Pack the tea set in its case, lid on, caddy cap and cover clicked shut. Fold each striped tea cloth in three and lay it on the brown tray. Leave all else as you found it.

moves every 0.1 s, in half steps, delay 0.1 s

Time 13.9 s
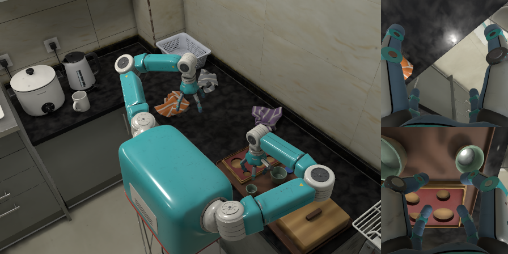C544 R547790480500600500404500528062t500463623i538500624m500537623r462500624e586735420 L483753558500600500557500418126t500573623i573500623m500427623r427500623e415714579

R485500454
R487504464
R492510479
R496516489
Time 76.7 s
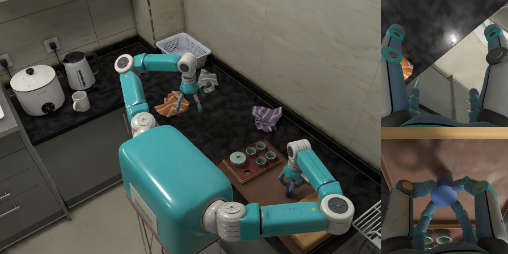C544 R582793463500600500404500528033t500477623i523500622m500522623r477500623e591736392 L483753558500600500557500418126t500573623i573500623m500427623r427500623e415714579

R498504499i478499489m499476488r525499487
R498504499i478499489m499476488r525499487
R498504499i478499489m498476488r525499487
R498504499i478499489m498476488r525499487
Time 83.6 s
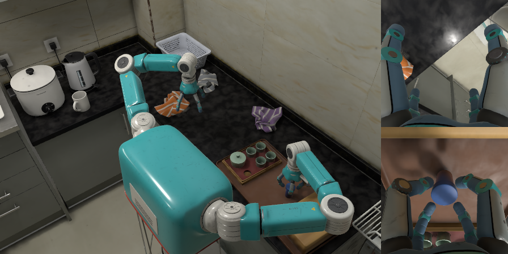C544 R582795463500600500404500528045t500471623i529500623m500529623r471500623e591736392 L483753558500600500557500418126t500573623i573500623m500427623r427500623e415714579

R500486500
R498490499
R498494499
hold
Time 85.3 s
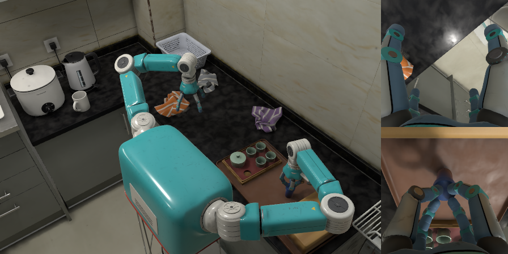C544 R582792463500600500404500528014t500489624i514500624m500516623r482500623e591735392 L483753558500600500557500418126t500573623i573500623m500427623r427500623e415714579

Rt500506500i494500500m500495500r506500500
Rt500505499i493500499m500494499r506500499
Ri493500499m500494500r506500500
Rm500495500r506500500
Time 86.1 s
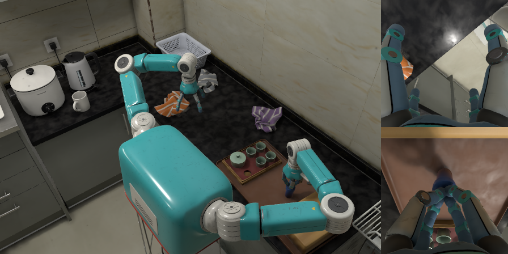C544 R582792463500600500404500528000t500495624i508500625m500506624r491500624e591735392 L483753558500600500557500418126t500573623i573500623m500427623r427500623e415714579

Rm500493496
Rt500506497m500493496
R498498499i490500495
R498500499t500505497
R498502499
R498504499i491500495
R500506500
R500508500t500505497r507500497
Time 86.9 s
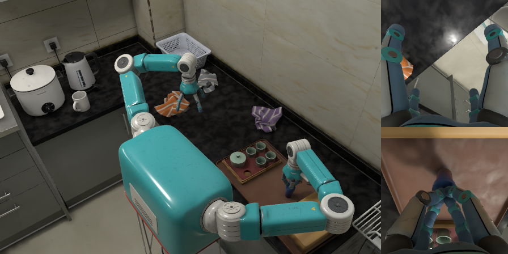C544 R582793463500600500404500528000t500495624i508500625m500506624r491500624e591735392 L483753557500600500557500418126t500573623i573500623m500427623r427500623e415714579

R500510500
R500512500
R500514500i492500496
R500516500t500504497r506500496
R500518500
hold
R500520500i492500497m500494497
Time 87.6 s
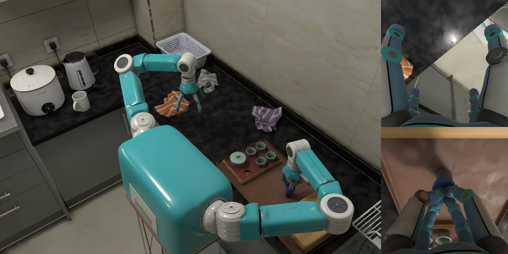C544 R582793463500600500404500528000t500495623i508500624m500506624r491500624e591735392 L483753557500600500557500418126t500573623i573500623m500427623r427500623e415714579

R500522500
hold
Ri493500497
Rm500495497
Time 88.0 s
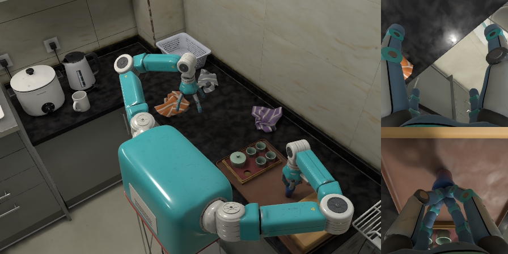C544 R582794463500600500404500528000t500495623i508500624m500506623r491500623e591735392 L482753557500600500557500418126t500573623i573500623m500427623r427500623e415714579

hold
Rt500504497
hold
R501514498
R501510498t500503498i494500498
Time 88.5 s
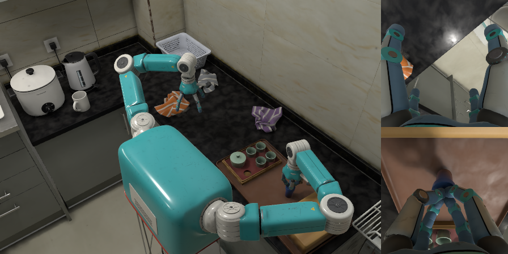C544 R582794463500600500404500528000t500495622i508500623m500506623r491500623e591736392 L483753557500600500557500418126t500573623i573500623m500427623r427500623e415714579

R501504498
R498498499
R498494499
R500490500i494500497m500495497
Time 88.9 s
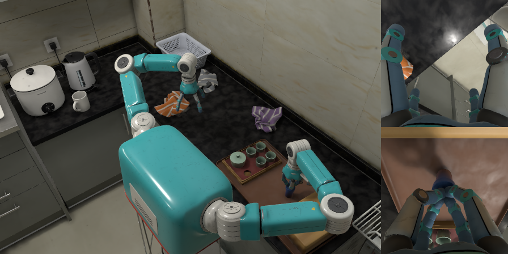C544 R582793463500600500404500528000t500494622i508500624m500506623r491500623e591735392 L483753558500600500557500418126t500573623i573500623m500427623r427500623e415714579

R501490498
hold
R498496499
hold
Rt500503498i494500497
Rt500497499i500500499m500501499r501500499
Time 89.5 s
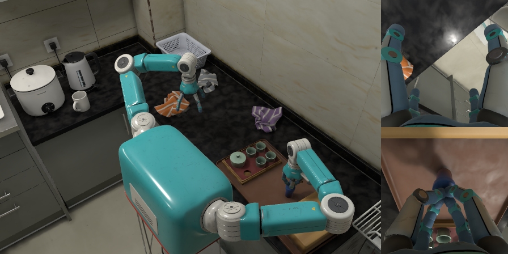C544 R582792463500600500404500528000t500494622i508500624m500506623r491500623e591735392 L483753558500600500557500418126t500573623i573500623m500427623r427500623e415714579

Rt500484501i515500501m500514501r488500501
Rt500474500i526500500m500525500r478500500
Rt500475500i525500500m500524500r478500500
Rt500485500m500517500
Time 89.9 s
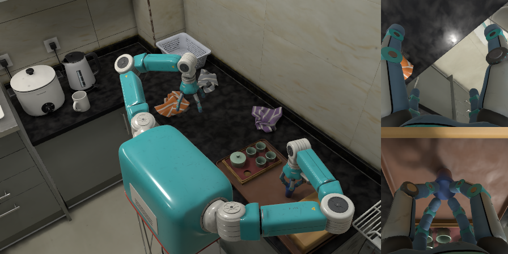C544 R582792463500600500404500528032t500476623i523500624m500521623r479500623e591735392 L483753558500600500557500418126t500573623i573500623m500427623r427500623e415714579

Rt500495500i507500499m500508500
hold
Ri499500500
Rt500501500i499500500
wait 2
R500502500i499500500
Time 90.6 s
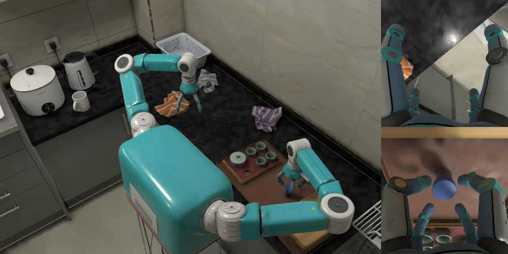C544 R582792463500600500404500528052t500467623i533500624m500532623r468500623e591735392 L483753558500600500557500418126t500573623i573500623m500427623r427500623e415714579

R500508500
R500512500t500501500m500499500r501500500
R498514499
R499514497
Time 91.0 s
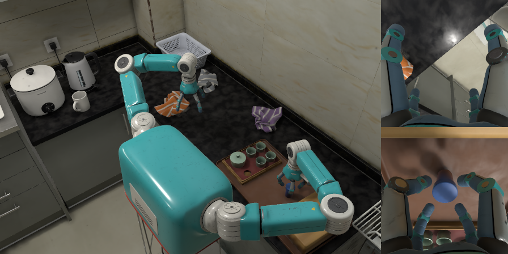C544 R582794464500600500404500528051t500468623i533500624m500532623r468500623e591736392 L483753558500600500557500418126t500573623i573500623m500427623r427500623e415714579

R499510497
R500504500
R498502499
R498500499
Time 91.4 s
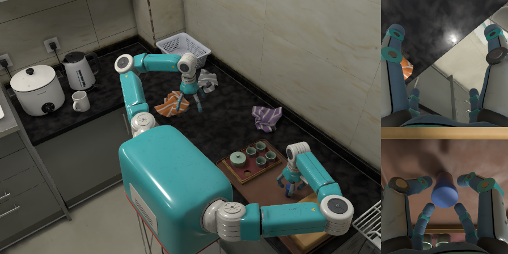C544 R582797464500600500404500528050t500468623i533500624m500532623r469500623e591737392 L483753558500600500557500418126t500573623i573500623m500427623r427500623e415714579

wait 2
Rt500504500i494500499m500495500r505500500
hold
Rt500504500m500495500r505500500
Rt500504500i495500500m500495500r505500500
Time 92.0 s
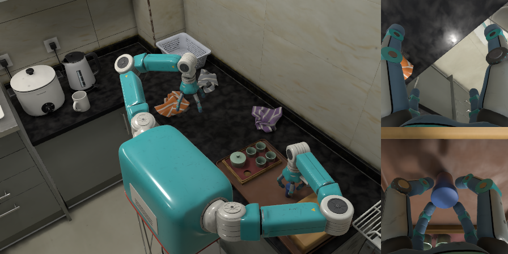C544 R582797464500600500404500528043t500472623i528500623m500528623r472500623e591737392 L483753558500600500557500418126t500573623i573500623m500427623r427500623e415714579

Rt500504500i496500500m500495500r505500500
Rt500504500i496500500m500495500r505500500
Rt500504500i495500500m500495500r505500500
Rt500502499i496500498m500495498r505500498
Rt500508497i487500495m500486494r514500494
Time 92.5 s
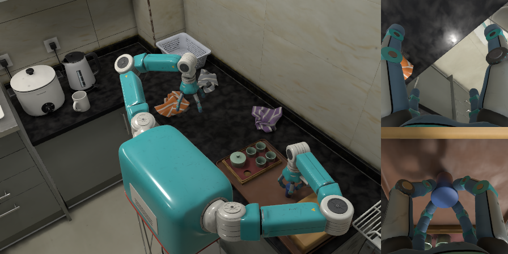C544 R582797464500600500404500528036t500476623i525500623m500524624r476500624e591737392 L483753558500600500557500418126t500573623i573500623m500427623r427500623e415714579

Rt500514494i479500490m500478489r522500489
Rt500515493i478500489m500478488r523500488
Rm500478489
hold
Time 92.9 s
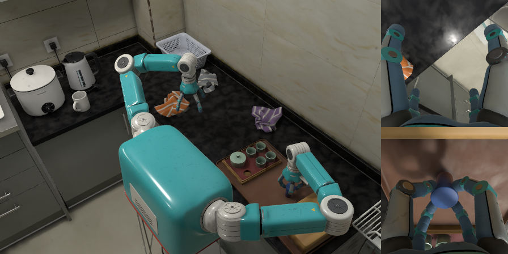C544 R582797464500600500404500528032t500477622i523500622m500522622r478500623e591737392 L483753558500600500557500418126t500573623i573500623m500427623r427500623e415714579

Ri479500490r522500489
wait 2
R500494500
R500492500
R498490499
R498490499
R498490499
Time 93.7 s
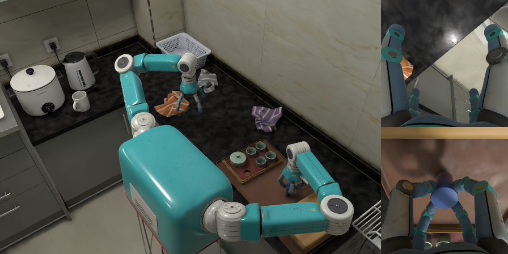C544 R582796464500600500404500528032t500477622i523500622m500522622r478500623e591737392 L483753558500600500557500418126t500573623i573500623m500427623r427500623e415714579

hold
hold
hold
R498488499
R498478499
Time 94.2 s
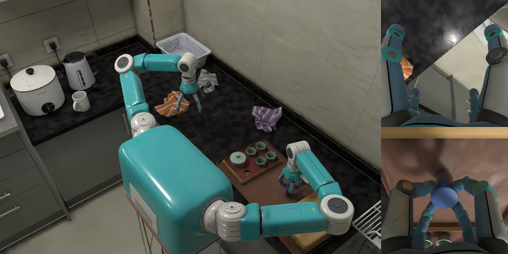C544 R582795464500600500404500528032t500477622i523500622m500522622r478500623e591737392 L483753558500600500557500418126t500573623i573500623m500427623r427500623e415714579

R498466499
R497460501
R487462510
R472470518
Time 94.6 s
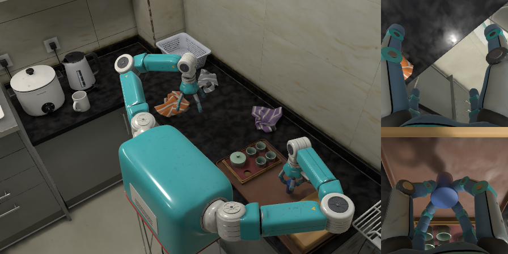C544 R582789464500600500404500528032t500477622i523500622m500522622r478500623e591734392 L483753558500600500557500418126t500573623i573500623m500427623r427500623e415714579

R459482528
R452490536e496494549
R447496536e495496552
R446496538e493496551
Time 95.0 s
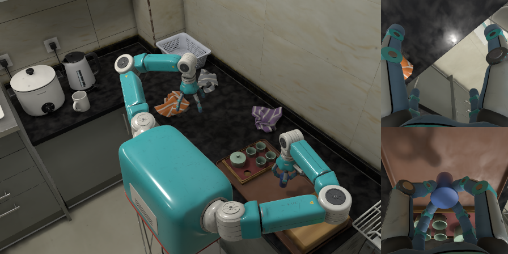C544 R574785470500600500404500528032t500477622i523500622m500522622r478500623e590732400 L483753557500600500557500418126t500573623i573500623m500427623r427500623e415714579

R447496536
R449496537
R449498537
R448496538
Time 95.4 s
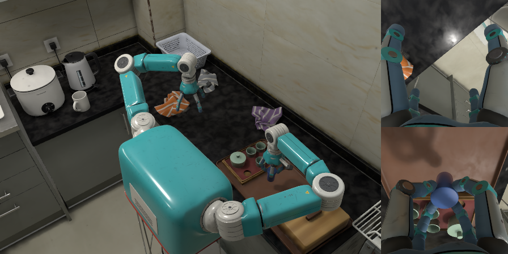C544 R563785478500600500404500528032t500477622i523500622m500522622r478500623e589731411 L483753557500600500557500418126t500573623i573500623m500427623r427500623e415714579

R446494538
R447496536
R452496534
R456496531
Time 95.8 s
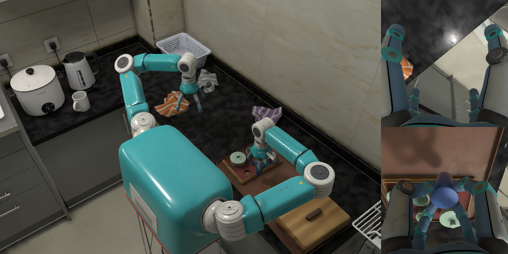C544 R552785487500600500404500528032t500477622i523500622m500522622r478500623e585732423 L483753558500600500557500418126t500573623i573500623m500427623r427500623e415714579

R463500525
R471506520
R482512512
R489518506
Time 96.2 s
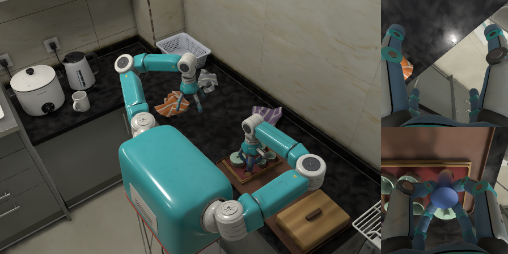C544 R544786493500600500404500528032t500477622i523500622m500522622r478500623e581732431 L483753558500600500557500418126t500573623i573500623m500427623r427500623e415714579

R495520502
R498518499
R501514498e500502500
R499510497
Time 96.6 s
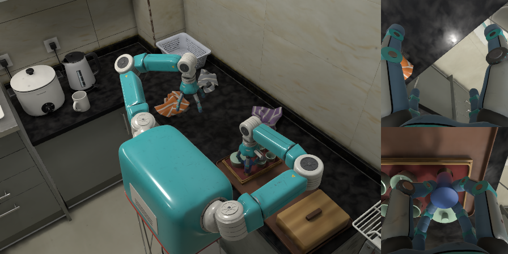C544 R542790494500600500404500528032t500477622i523500622m500522622r478500623e580735433 L483753558500600500557500418126t500573623i573500623m500427623r427500623e415714579

hold
hold
hold
R500498500
R499502502
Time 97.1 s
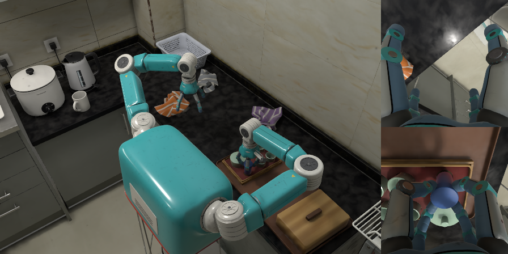C544 R542792494500600500404500528032t500477622i523500622m500522622r478500623e580735433 L483753558500600500557500418126t500573623i573500623m500427623r427500623e415714579

R499506502
R498506499
R498506499i479499490m500479490r522499489
R498508499
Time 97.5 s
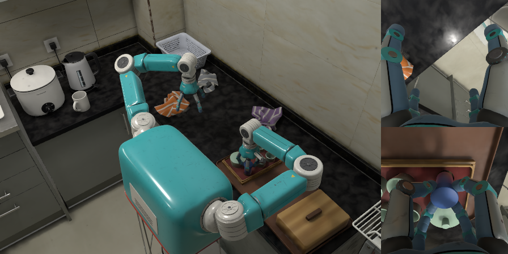C544 R543793494500600500404500528032t500477622i523500622m500522622r478500623e580736433 L483753558500600500557500418126t500573623i573500623m500427623r427500623e415714579

R498508499
R498508499
R498506499
hold
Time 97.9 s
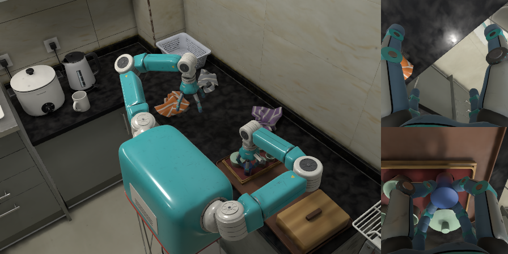C544 R543796494500600500404500528032t500477622i523500622m500522622r478500623e580737433 L483753558500600500557500418126t500573623i573500623m500427623r427500623e415714579

R499500497
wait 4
Rt500511495i484499493m500484493r517499492
Rt500504499i494500498m500494498r506500498
Rt500499500i501500500m500501500r499500500
Rt500498500i502500500m500502500r498500500
Rt500497500i503500500m500503500r497500500
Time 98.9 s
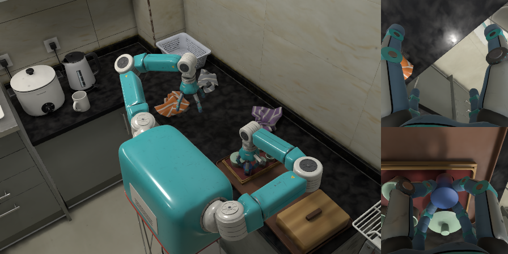C544 R542796494500600500404500528035t500476623i525500623m500524623r476500623e580738433 L483753558500600500557500418126t500573623i573500623m500427623r427500623e415714579

Rt500496500i504500500m500504500r496500500
hold
Rm500503500r496500500
Rt500499500i502500500m500502500
Rt500499500m500502500
hold
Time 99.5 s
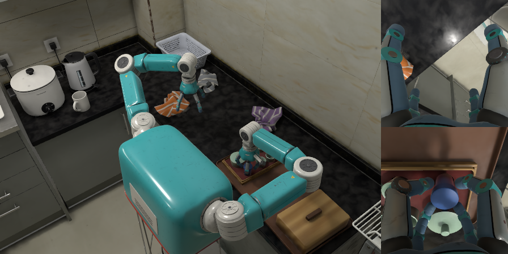C544 R543797494500600500404500528045t500471623i529500623m500529623r470500623e580738433 L483753558500600500557500418126t500573623i573500623m500427623r427500623e415714579

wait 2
R500486500t500499500
R500472500
R500458500
R500450496t500495500i505500500m500505500r495500500
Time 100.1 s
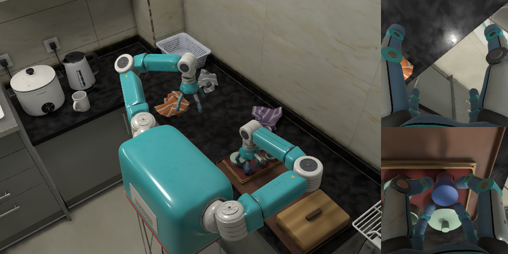C544 R543794494500600500404500528047t500470623i530500623m500530623r470500623e580736433 L483753558500600500557500418126t500573623i573500623m500427623r427500623e415714579

R508448486500504500500t500487500i514500500m500513500r487500500
R520454474500510500500t500480500i520500500m500520500r480500500
R533468460500514500500
R543484447498518499500t500491500
